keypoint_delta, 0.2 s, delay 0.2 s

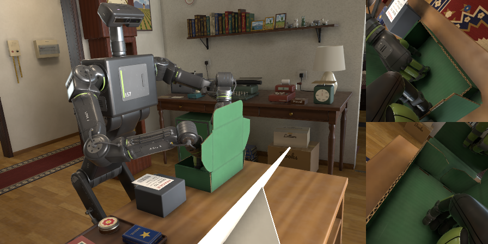R 48 472 1021, 0 100 1, 65 0 76, 47, tips 16 16 124, 21 78 125, 5 78 125, -12 78 121, -28 80 110. L 141 367 1162, 29 95 11, 56 -26 79, 0, tips 15 -36 125, 21 -49 125, 5 -51 124, -12 -50 122, -28 -51 110. Base. Camera 490, -2 25 97, 100 7 0

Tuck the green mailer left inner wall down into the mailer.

R498510499511500513491500490t494505500i500499500m499500501r500500500l501500499 L486499478497501501497500500t504478492i500505498m499501500r501504498l501503499
